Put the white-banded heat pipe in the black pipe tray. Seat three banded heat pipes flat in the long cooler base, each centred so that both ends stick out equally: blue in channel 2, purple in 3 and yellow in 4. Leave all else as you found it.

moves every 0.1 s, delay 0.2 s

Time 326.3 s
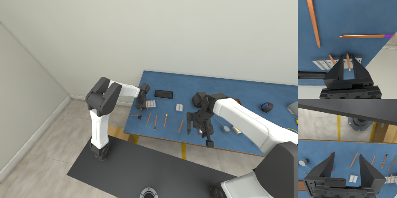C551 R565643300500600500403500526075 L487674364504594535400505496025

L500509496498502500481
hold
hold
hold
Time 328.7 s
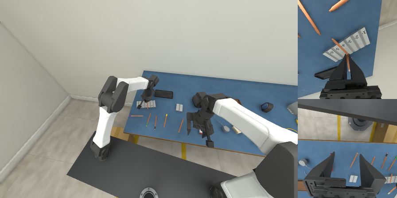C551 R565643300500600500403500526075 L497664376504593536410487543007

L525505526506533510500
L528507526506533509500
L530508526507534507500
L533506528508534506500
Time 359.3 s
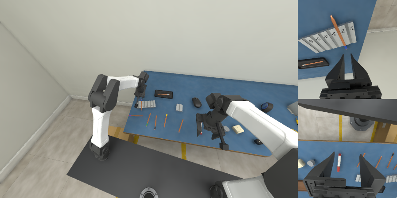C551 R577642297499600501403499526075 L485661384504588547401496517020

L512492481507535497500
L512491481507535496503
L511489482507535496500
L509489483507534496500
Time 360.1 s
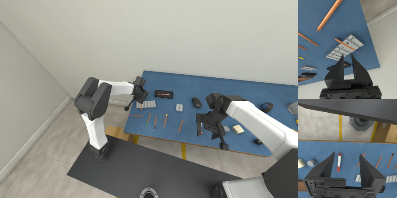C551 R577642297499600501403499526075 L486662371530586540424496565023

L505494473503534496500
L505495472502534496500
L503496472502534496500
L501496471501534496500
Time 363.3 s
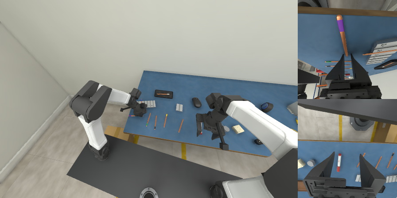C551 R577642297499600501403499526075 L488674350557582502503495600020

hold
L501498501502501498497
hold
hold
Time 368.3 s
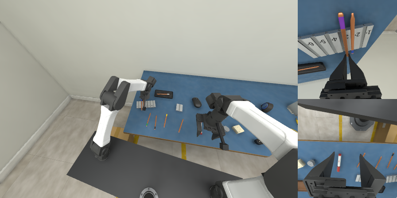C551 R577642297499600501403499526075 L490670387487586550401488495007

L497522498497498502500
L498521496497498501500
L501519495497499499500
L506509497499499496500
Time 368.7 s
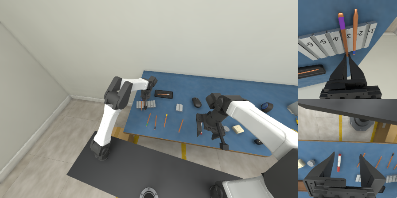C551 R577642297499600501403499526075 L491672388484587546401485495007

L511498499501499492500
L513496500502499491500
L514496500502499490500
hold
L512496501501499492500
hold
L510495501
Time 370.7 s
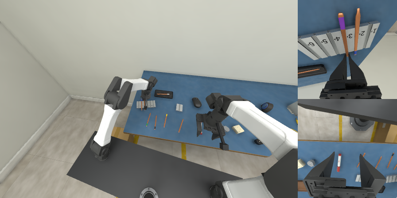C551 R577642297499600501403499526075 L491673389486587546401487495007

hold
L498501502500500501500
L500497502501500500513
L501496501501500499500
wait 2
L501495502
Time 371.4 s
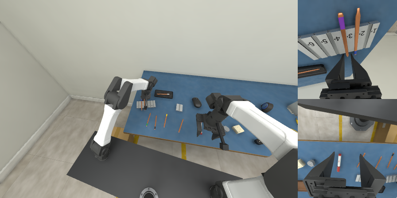C551 R577642297499600501403499526075 L491672389486587547401487495020

L501488503502500499500
L502480503503500498500
L506474502503502497500
L510468499503505496500
L516461495503509494500
L523457490504512492500
L533460479505512491500
L541468466504511492503
L550480455
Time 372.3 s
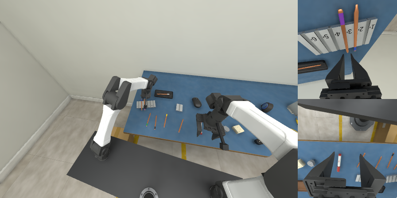C551 R577642297499600501403499526075 L493667389490587549401490498020

L555489449
L558498449500503497500
L558504449500502498500
L557507451500501499500
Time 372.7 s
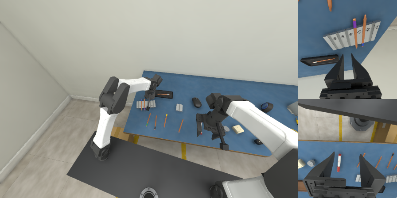C551 R577642297499600501403499526075 L502661381498586551400494507023

L559510453500502499500
L565510459501505495500
L567512463502509491500
L551521468501513492500
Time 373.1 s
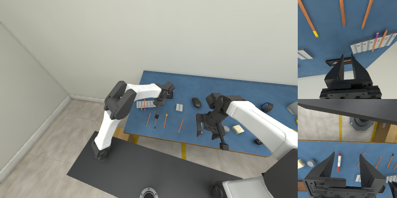C551 R577642297499600501403499526075 L522661364505586550401497515023

L535529475501515494500
L517532483500512497500
L501534485498509502500
L495528489
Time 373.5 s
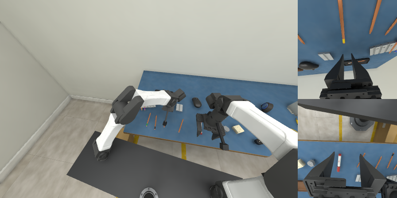C551 R577642297499600501403499526075 L538663354516584551403504525023

hold
hold
hold
hold
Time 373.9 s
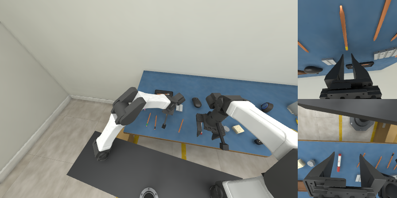C551 R577642297499600501403499526075 L538669351518585550405503530023

hold
L499511500500502502500
L499510504502501502500
L501512507
L502515508503501502497
L501521506502501503500
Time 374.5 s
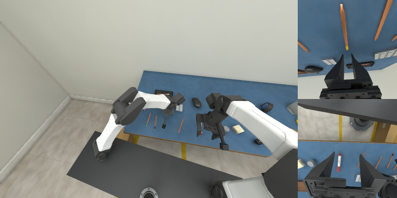C551 R577642297499600501403499526075 L539669351519584550405503530023

L498525504
L496525502501501504500
L494522500
L494510499502501501500
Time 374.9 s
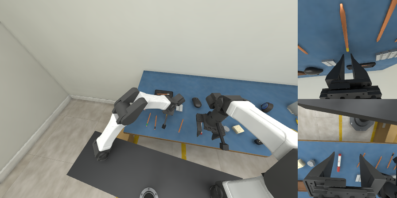C551 R577642297499600501403499526075 L539671352519584551405503530020

L494499499503501500500
L495495500503500499500
L497492501
L496493501503500500487
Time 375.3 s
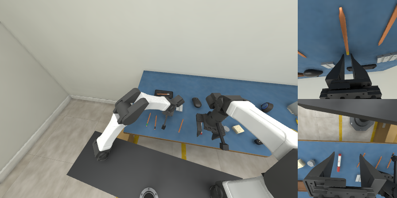C551 R577642297499600501403499526075 L539674352519584551405503531020

hold
hold
L496493501502500501497
hold
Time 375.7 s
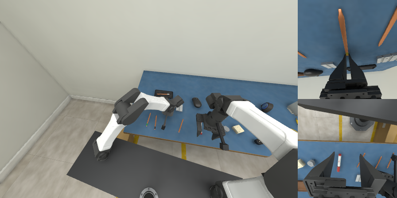C551 R577642297499600501403499526075 L539674352520583552405504531007

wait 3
L498486502503500500500
L499479504503500499500
L496474504503498499500
L492469505502495500500
L488460510502491501500
L483454517502487501500
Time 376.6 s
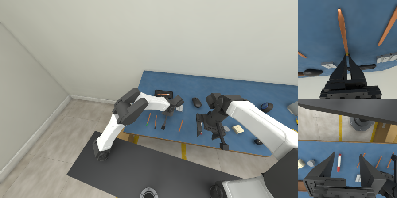C551 R577642297499600501403499526075 L539673352520583552405503531007

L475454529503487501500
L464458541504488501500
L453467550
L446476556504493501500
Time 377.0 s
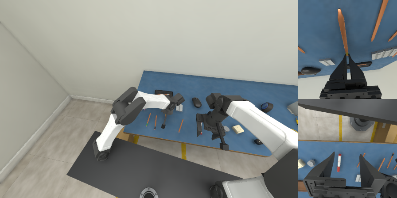C551 R577642297499600501403499526075 L536668353515584552403501526007

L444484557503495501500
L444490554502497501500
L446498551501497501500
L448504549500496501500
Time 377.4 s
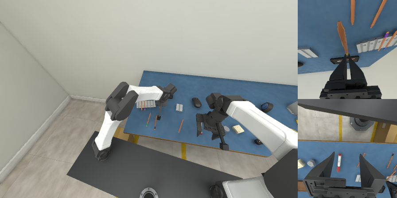C551 R577642297499600501403499526075 L522662368508583555401500515007

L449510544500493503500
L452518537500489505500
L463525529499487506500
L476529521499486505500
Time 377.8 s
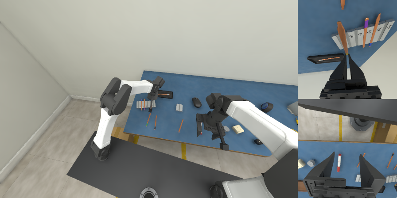C551 R577642297499600501403499526075 L505662382502583556400497507007

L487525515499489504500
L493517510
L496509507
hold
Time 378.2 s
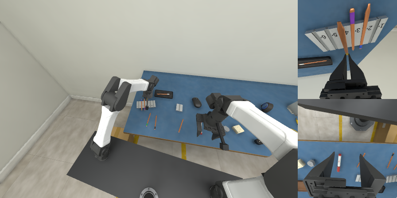C551 R577642297499600501403499526075 L497668388493584554400494498007

hold
hold
L502493507505499500500
L507483510511501499500
L509479513517502499500
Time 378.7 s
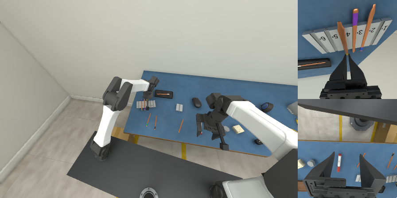C551 R577642297499600501403499526075 L496670389491584554400493494007

L508478515522502499500
L506479511523502499500
L506482509523502499500
L504493505517502500500
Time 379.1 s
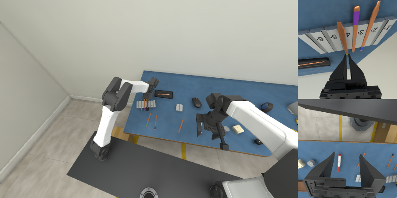C551 R577642297499600501403499526075 L497670390491581559400493494007

L500507501510501502500
L498515499505500503500
L497517497501500503500
L498516497500499502500
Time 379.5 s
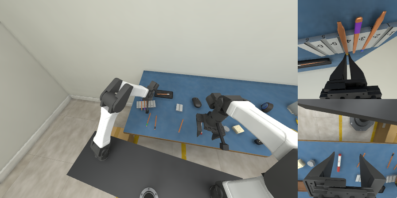C551 R577642297499600501403499526075 L497671389492573568400493495007

L499515496
L501513496499498502500
L504512496
L506512497
L508512497
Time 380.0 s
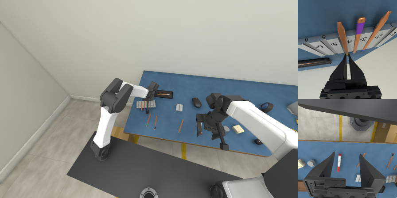C551 R577642297499600501403499526075 L497672390492571569400493495007

L509512497498499501500
hold
hold
hold
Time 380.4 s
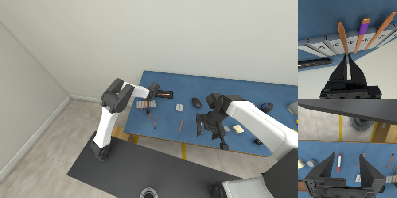C551 R577642297499600501403499526075 L498672390490571570400493494007

hold
L504503498500500500500
L502497500501500499513
L502496500
L502496500
hold
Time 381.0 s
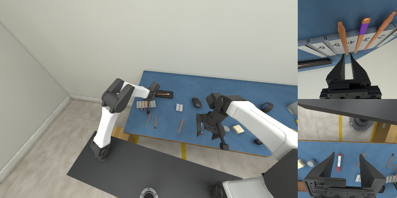C551 R577642297499600501403499526075 L498672390490571570401492494018

L502495500
L503488501502500499500
L504480502502500498500
L503476500499500497500
L501472496496501496500
L497464493491501493500
L494456492487502490504
L485454495484503487500
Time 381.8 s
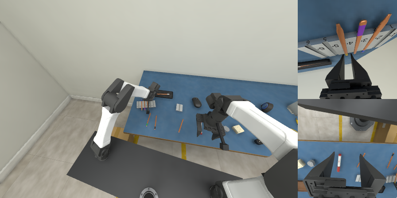C551 R577642297499600501403499526075 L497672389489572568401491494020

L475462499482503487500
L470488499480502489500
L470514496479502493500
L478525493483502496500
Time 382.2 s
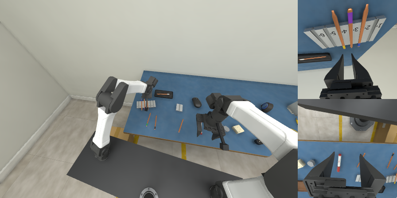C551 R577642297499600501403499526075 L494663389496580560400498496024

L486527493487502499500
L493524494
hold
hold
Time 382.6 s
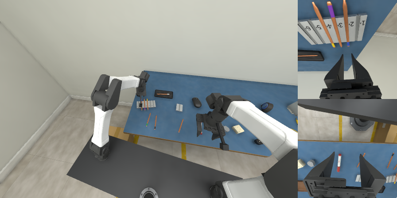C551 R577642297499600501403499526075 L486663390500586551400504494024

hold
L498508499499501501500
L497512498499501502500
L496517499500500503500
L494522501500500504500
L493528500
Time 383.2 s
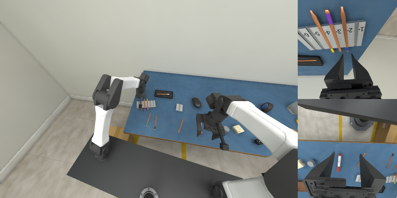C551 R577642297499600501403499526075 L485667388500589546400503495024

L491532499499500505500
L492531498
L492526497498501505500
hold
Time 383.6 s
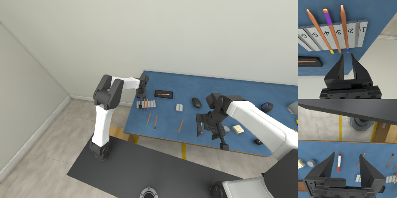C551 R577642297499600501403499526075 L485670389500588547400503494024

hold
hold
L495512499499500503500
hold
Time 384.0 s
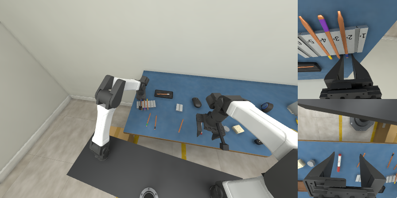C551 R577642297499600501403499526075 L484674389498588547400501495024

hold
L495512498499500503483
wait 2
L494512498499500503497
hold
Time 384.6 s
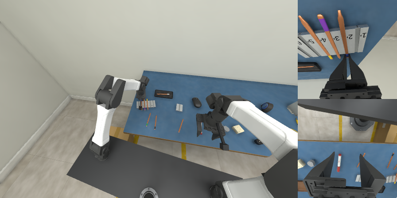C551 R577642297499600501403499526075 L484674389498588547400501495007

hold
L496508500
L498506501500499502500
L497505501
L496506501499499503500
L495506502
L495507503
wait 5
L498501502500499501500
L500497501501500500513
L500496501
hold
hold
hold
hold
